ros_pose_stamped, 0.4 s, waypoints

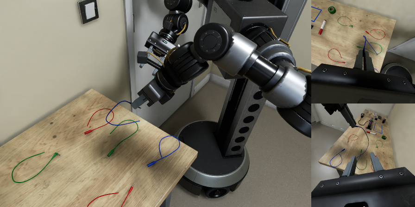R 459 237 239, 56 70 -45, 82 -38 43, 41. L 512 415 241, 58 -23 -78, -55 -82 -17, 6. Camera 531 904 698, -11 -72 -68, -99 13 2
right_pose: {position: {x: 0.4585, y: 0.2375, z: 0.2389}, orientation: {x: -0.651, y: -0.547, z: -0.516, w: 0.103}}
right_gripper: {position: 0.0411}
left_pose: {position: {x: 0.5116, y: 0.4153, z: 0.2415}, orientation: {x: 0.895, y: -0.298, z: 0.331, w: 0.018}}
left_gripper: {position: 0.0055}

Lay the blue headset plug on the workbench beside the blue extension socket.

right_pose: {position: {x: 0.4587, y: 0.2376, z: 0.2388}, orientation: {x: -0.651, y: -0.546, z: -0.517, w: 0.103}}
left_pose: {position: {x: 0.5186, y: 0.4535, z: 0.2391}, orientation: {x: 0.950, y: -0.084, z: 0.299, w: -0.012}}
left_gripper: {position: 0.0000}
